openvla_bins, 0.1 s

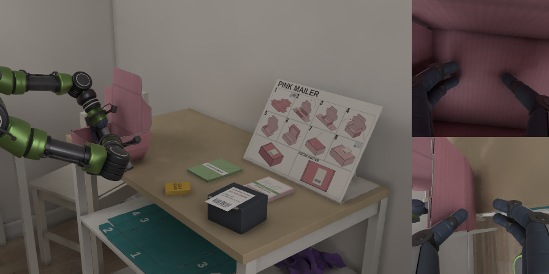R -260 63 1580, 8 24 97, 45 86 -25, 35, tips 0 -26 146, 12 26 146, -12 25 147. L -361 29 1818, 17 85 51, 62 31 -72, 60, tips 0 39 145, 12 -38 146, -12 -38 146. Base. Camera 1481, 0 -94 -35

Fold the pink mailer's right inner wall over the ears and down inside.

126 119 135 130 122 123 71 128 128 128 128 128 128 128 128 128 128 128 128 128 128 128 138 128 128 128 128 128 128 128 128 128 128 128 128
